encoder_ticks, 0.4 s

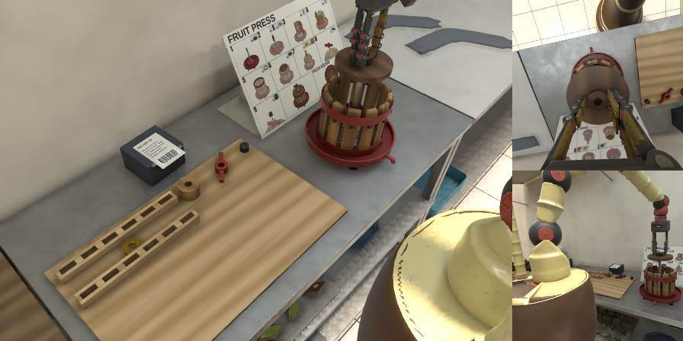R joints 28 19 27 82 0 52 -27, 578 -291 288, 0 1 -100, 2 100 1, 42. Torso joints 343. Base. Camera -13 509 884, 54 -43 -72, -61 -79 1
2369,2268,2353,2978,2052,2642,1739,42,343,0,0,2048

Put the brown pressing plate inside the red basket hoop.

2369,2272,2358,2980,2052,2630,1739,32,343,0,0,2048
